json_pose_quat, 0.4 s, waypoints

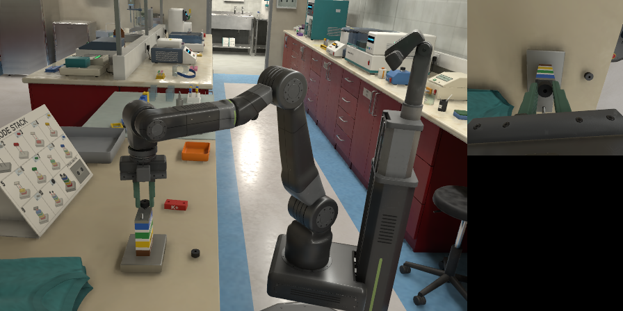R 481 319 149, 0 0 -100, -91 -41 0, 23. Base. Camera 65 1204 664, 20 -91 -37, -97 -23 4
{"arm": {"position": [0.481, 0.319, 0.149], "rotation": [0.001, 0.839, -0.545, 0.001], "gripper": 0.023}, "base": [0.000, 0.000, 0.000]}

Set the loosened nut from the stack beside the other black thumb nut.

{"arm": {"rotation": [0.001, 0.995, -0.096, 0.000], "gripper": 0.018}}
